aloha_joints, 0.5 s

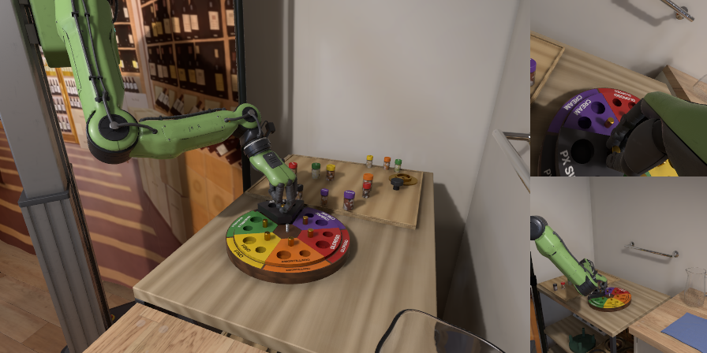R joints -6 35 102 -85 83, 407 -439 69, 6 4 -100, 26 -96 -2, 4, tips 16 36 125, 25 56 126, 6 54 125, -10 44 55. Torso joints 889. Base. Camera 52 -1063 444, 41 83 -38, 89 -45 -2
[-0.111, 0.615, 1.776, -1.477, 1.457, 0.04, 0.016, 0.036, 0.125, 0.025, 0.056, 0.126, 0.006, 0.054, 0.125, -0.010, 0.044, 0.055, 0.889, 0.000, 0.000, 0.000]

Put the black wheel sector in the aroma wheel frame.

[-0.119, 0.612, 1.746, -1.439, 1.463, 0.00, 0.019, 0.046, 0.122, 0.022, 0.047, 0.123, 0.006, 0.053, 0.125, -0.010, 0.043, 0.056, 0.889, 0.000, 0.000, 0.000]
